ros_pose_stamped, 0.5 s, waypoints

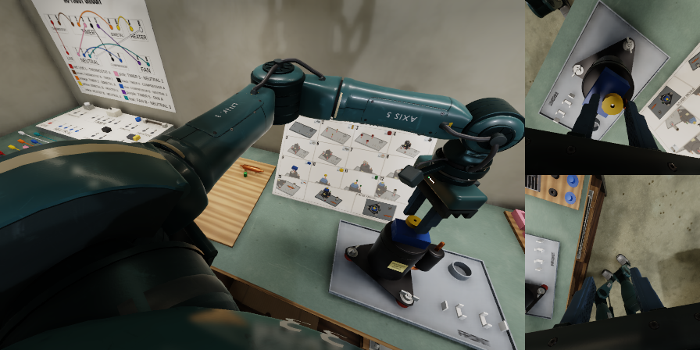R 366 -329 278, -1 0 -100, -57 -82 1, 48. L 498 59 198, 0 0 -100, 66 75 0, 35. Base. Head 48 41. Camera 85 63 554, 50 56 -66, 75 -67 0
right_pose: {position: {x: 0.3663, y: -0.3290, z: 0.2781}, orientation: {x: 0.954, y: -0.301, z: -0.004, w: 0.002}}
right_gripper: {position: 0.0476}
left_pose: {position: {x: 0.4976, y: 0.0591, z: 0.1977}, orientation: {x: 0.355, y: 0.935, z: 0.000, w: 0.000}}
left_gripper: {position: 0.0350}
base: {forward: 0.0000, left: 0.0000, turn_left: 0.000}
head: {pan: 0.843, tilt: 0.721}

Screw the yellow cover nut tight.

right_pose: {position: {x: 0.3666, y: -0.3293, z: 0.2778}, orientation: {x: 0.954, y: -0.301, z: -0.004, w: 0.002}}
left_pose: {position: {x: 0.4976, y: 0.0591, z: 0.1974}, orientation: {x: 0.075, y: 0.997, z: 0.000, w: 0.000}}
base: {forward: -0.0002, left: 0.0002, turn_left: 0.000}
